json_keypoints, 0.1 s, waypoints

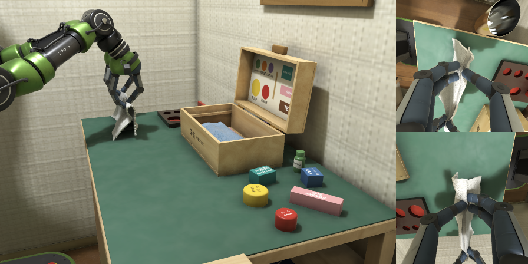R 455 2 106, 1 0 -100, -100 0 -1, 0, tips 0 0 140, 12 16 145, -12 17 145. L 457 168 105, 1 0 -100, 99 11 0, 2, tips 0 8 141, 12 -12 144, -12 -11 144. Base. Camera 299 -1071 397, 31 89 -34, 94 -33 0
{"right": {"points": [454.6, 2.0, 226.4, 465.4, 2.1, 106.5, 445.4, 2.1, 106.3], "thumb": [0.0, 0.3, 140.2], "index": [11.5, 15.7, 144.7], "middle": [-11.5, 17.0, 145.4]}, "left": {"points": [456.8, 167.8, 225.5, 468.5, 169.0, 105.5, 446.3, 166.5, 105.4], "thumb": [0.0, 8.1, 140.7], "index": [11.5, -11.8, 144.4], "middle": [-11.5, -10.9, 144.1]}, "base": [0.0, 0.0, 0.000]}

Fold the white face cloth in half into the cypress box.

{"right": {"points": [458.9, -1.3, 254.2, 468.8, -1.3, 134.2, 448.8, -1.4, 134.2], "thumb": [0.0, 20.3, 126.8], "index": [11.5, -3.0, 136.5], "middle": [-11.5, -5.7, 136.0]}, "left": {"points": [460.3, 165.4, 253.5, 470.1, 166.4, 133.5, 450.2, 164.2, 133.6], "thumb": [0.0, -12.9, 128.5], "index": [11.5, 8.0, 135.1], "middle": [-11.5, 7.9, 134.9]}, "base": [0.0, -0.9, 0.000]}
